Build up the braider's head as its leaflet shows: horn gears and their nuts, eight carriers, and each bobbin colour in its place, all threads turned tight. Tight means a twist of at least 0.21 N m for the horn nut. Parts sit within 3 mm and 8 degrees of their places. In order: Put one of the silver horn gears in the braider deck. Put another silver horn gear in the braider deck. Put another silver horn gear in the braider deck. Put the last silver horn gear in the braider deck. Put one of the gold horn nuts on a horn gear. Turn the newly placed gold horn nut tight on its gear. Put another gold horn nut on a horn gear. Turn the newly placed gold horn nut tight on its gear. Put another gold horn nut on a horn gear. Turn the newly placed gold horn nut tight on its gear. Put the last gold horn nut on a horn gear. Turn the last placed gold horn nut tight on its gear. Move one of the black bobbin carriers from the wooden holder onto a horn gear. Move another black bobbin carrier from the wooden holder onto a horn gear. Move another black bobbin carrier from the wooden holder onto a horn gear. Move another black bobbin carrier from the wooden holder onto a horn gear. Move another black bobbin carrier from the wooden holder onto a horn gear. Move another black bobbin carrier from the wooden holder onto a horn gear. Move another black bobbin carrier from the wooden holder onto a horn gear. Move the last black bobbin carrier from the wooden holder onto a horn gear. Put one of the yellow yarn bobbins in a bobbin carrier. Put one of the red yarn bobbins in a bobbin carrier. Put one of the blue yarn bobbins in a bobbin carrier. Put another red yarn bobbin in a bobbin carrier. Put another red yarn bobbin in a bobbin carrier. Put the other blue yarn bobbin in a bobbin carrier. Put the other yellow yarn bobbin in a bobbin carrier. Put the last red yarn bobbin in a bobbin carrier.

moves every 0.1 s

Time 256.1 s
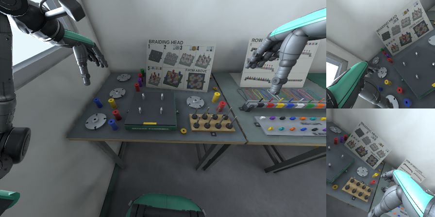C547 R560536315500600501510499599096t515488623i521606624m504606625r487607622l472604602e613492224 L440546340500600500491500400096t515512623i521394624m504394625r487393622l472396602e396563282 E505538

hold
L504495506500499500500e499492505
L510488515500498500500e500479511
L517480526500495500500e504466520
L523474534500492500500e510457525
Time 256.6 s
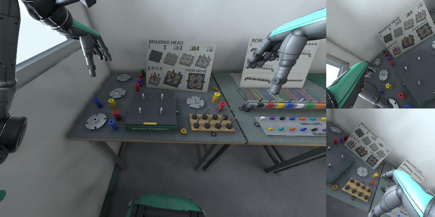C547 R560536315500600501510499599096t515488623i521606624m504606625r487607622l472604602e614492224 L444542345500600500494500400096t515512623i521394624m504394625r487393622l472396602e397556287 E505538

L526472538500490500500e516454527
L527470540501489500500e522452526
L527472540501489500500e524453522
L526474539501490500500e527455518
L522482533502492500500e526468514
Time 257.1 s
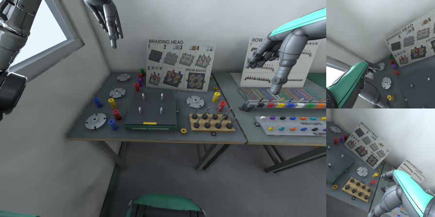C547 R560536315500600501510499599096t515488623i521606624m504606625r487607622l472604602e613492224 L457528365500600499512499401096t515512623i521394624m504394625r487393622l472396602e408532299 E505538

L517493525502495500500
L510502515
hold
hold
hold
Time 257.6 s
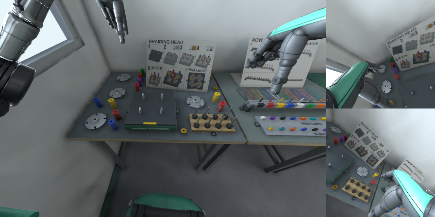C547 R560536315500600501510499599096t515488623i521606624m504606625r487607622l472604602e613492224 L462527372500600500516500401096t515512623i521394624m504394625r487393622l472396602e414528301 E505538

hold
hold
B504498500
L500500500 B510495500
B518491500
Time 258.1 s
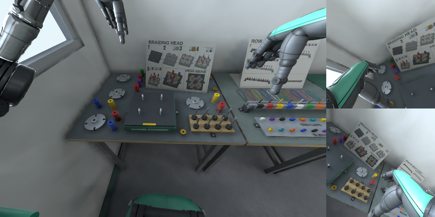C547 R560536315500600501510499599096t515488623i521606624m504606625r487607622l472604602e614492225 L462527372500600501516501401096t515512623i521394624m504394625r487393622l472396602e415529302 E505538

B524487500
B530484500
B534481500
B537480500
B539479500
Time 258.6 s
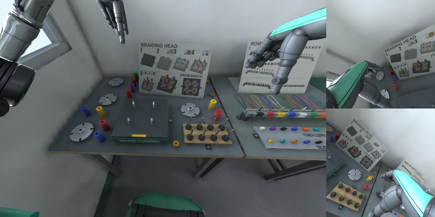C547 R560536315500600501510499599096t515488623i521606624m504606625r487607622l472604602e612492223 L462527372500600500516500401096t515512623i521394624m504394625r487393622l472396602e413528300 E505538

B541479500
B541478500
B539479500
B535481500
B531484500
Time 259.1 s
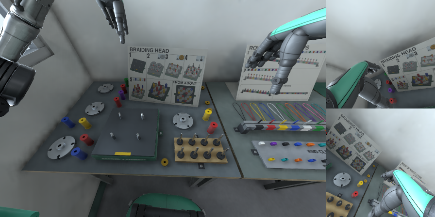C548 R560536315500600501510499599096t515488623i521606624m504606625r487607622l472604602e613492224 L462527372500600500516500401096t515512623i521394624m504394625r487393622l472396602e414528301 E505538

B525486500
B519490500
B512493500
hold
hold
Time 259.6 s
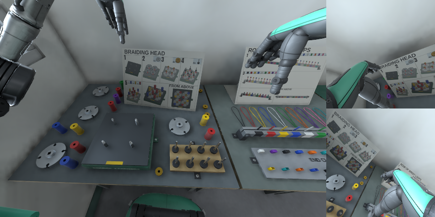C548 R560536315499600501510500599096t515488623i521606624m504606625r487607622l472604602e613492224 L462527372500600500516500401096t515512623i521394624m504394625r487393622l472396602e414528301 E505538

hold
L499499499
hold
hold
hold
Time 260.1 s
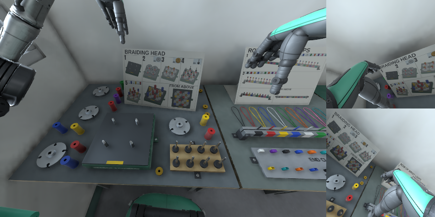C547 R560536315500600501510499599096t515488623i521606624m504606625r487607622l472604602e613492224 L462527372500600500516500401096t515512623i521394624m504394625r487393622l472396602e414528301 E505538

hold
hold
E510502
E535506
E566512
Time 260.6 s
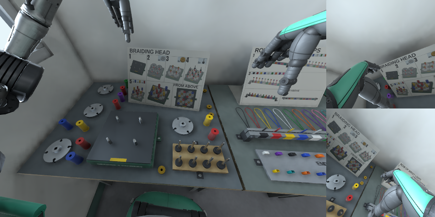C548 R563536313500600501514499599096t515488623i521606624m504606625r487607622l472604602e613492221 L466527373500600500513500401096t515512623i521394624m504394625r487393622l472396602e417528304 E507539

E590516
E593516
E572513
hold
hold
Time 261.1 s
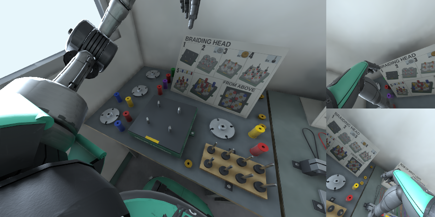C550 R589535283500600501550499586096t515488623i521606624m504606625r487607622l472604602e600491178 L523526375500600500474500403096t515512623i521394624m504394625r487393622l472396602e450527331 E530543

hold
hold
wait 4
Li501500500r500511501l500502501
Li502500500m501500500r500542494l502524507
Lm502500500r502564467l506554496
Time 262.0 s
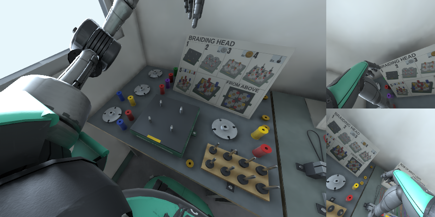C551 R590535281500600501552499585096t515488623i521606624m504606625r487607622l472604602e599491176 L526526375500600500472500404096t515512623i522395624m504394625r487421620l473410608e453527332 E531543

Li502500500m502500500r503552448l507562468
Lr502525456l504539454
Ll502512463
Lr500500495l500499483
Li500502501r500499495l501499494
